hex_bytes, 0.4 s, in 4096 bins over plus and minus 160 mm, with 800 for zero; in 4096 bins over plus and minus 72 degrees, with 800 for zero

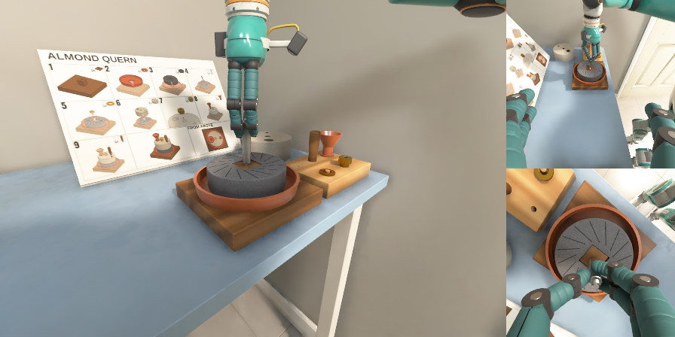R -9 68 354, 0 100 0, -16 0 -99, 1, tips 0 -8 145, 12 8 145, -12 12 147. L -303 -129 135, 67 56 48, 58 0 -81, 126, tips 0 75 145, 12 -74 147, -12 -74 147. Base. Head -31 22. Camera 1003, 0 37 93, 100 0 0

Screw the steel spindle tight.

82D8158038027FFD32FFF800800800800800800800800800800800800800800800000800800800800800800800800800800800800800800
